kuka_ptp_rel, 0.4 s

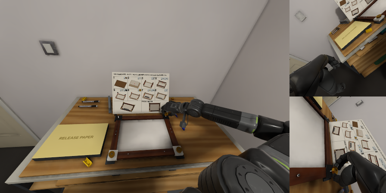R joints 98 111 -107 122 61 -28 -4, 384 -500 67, 31 -30 -90, 90 40 18, 19, tips 15 30 124, 24 66 125, 6 62 124, -10 43 56, -22 42 51. L joints 96 88 -85 116 99 -58 -11, 420 349 136, 0 0 -100, -79 61 0, 51, tips 15 -13 124, 24 -80 126, 6 -80 126, -10 -40 66, -21 -39 60. Torso joints 229. Base. Head -38 30. Camera 113 -56 534, 63 -53 -57, -61 -79 6

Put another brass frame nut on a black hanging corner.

R: PTP_REL {A1 -0.03, A2 -0.22, A3 -0.65, A4 -0.28, A5 -0.75, A6 0.58, A7 0.52}
R: GRIP(4.0)
